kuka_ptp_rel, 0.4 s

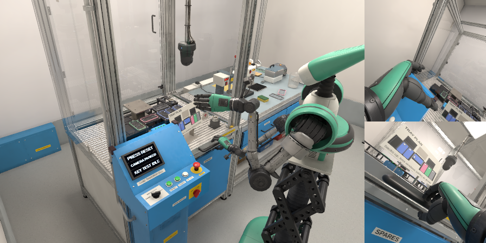R joints 29 6 -63 32 -78 -60 137, 579 -176 7, 73 -26 -64, 60 -20 77, 38, tips 15 20 124, 21 73 126, 4 73 125, -12 74 122, -28 76 109. L joints 25 22 14 143 22 -88 73, 459 262 577, 75 -52 -40, -64 -73 -25, 96, tips 15 12 123, 21 -106 124, 4 -106 125, -13 -107 122, -28 -104 102. Torso joints 412. Base. Camera 5 1252 1093, 44 -74 -51, -86 -52 1

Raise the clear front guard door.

R: PTP_REL {A1 0.22, A2 -0.36, A3 -0.12, A4 -0.89, A5 -0.15, A6 0.09, A7 0.51}
R: GRIP(36.7)
R: SET_thumb({thumb_x 0.0, thumb_y 1.2, thumb_z 0.0})
R: SET_ring({ring_x 0.0, ring_y -0.9, ring_z 0.0})
L: PTP_REL {A1 -0.02, A2 0.00, A3 0.05, A4 -0.08, A5 0.04, A6 0.07, A7 -0.05}
